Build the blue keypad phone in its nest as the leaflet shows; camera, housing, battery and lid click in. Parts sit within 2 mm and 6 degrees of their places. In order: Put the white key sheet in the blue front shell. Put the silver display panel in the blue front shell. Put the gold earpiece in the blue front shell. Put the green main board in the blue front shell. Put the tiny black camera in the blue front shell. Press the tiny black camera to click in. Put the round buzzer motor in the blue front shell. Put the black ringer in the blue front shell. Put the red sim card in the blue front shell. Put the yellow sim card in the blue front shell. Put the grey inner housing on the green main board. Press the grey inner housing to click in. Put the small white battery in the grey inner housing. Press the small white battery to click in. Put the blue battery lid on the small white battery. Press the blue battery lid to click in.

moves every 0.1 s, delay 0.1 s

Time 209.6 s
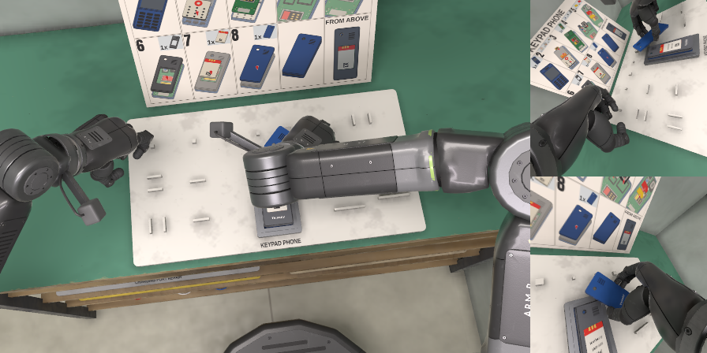C572 R511708324501600503568498573046t515516624i523577625m507577625r490543556l478542551e564633295 L443701319500600500433500426013t518473607i517433608m507457574r490460566l479461559e389687245

R484500476499536500500
R486500479500532500500e472519504
R488500482500527500500e483526508
R492500486499521501500e489526509
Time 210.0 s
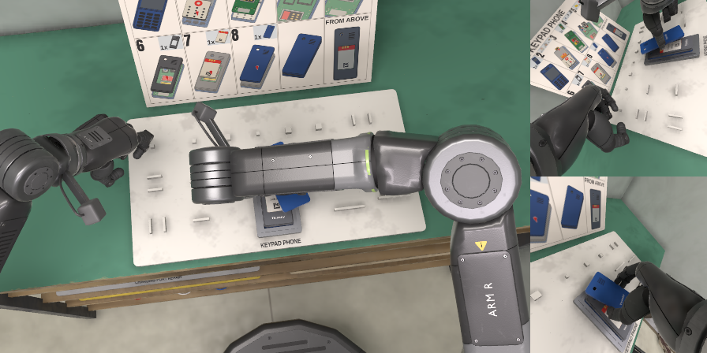C572 R504709315502600502595498532046t515516624i523577625m507577625r490543556l478542551e552640296 L443701319500600500433500426013t518473607i517433608m507457574r490460566l479461559e389688245

R495500491500514501500e492520506
R498501494500508500500e495514504
R500502497e499510503
R501504499
